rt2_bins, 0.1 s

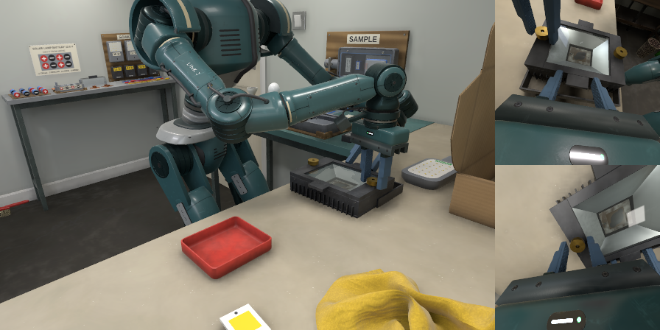R 535 -98 63, 1 -1 -100, -89 45 -1, 36. L 475 1 51, -19 -80 -57, -97 23 0, 55. Base. Camera 727 -794 375, -56 74 -37, 80 59 -3

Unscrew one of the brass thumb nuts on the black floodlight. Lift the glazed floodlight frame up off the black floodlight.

0 128 128 128 128 128 128 255 128 128 129 128 128 128 220 128 128 128
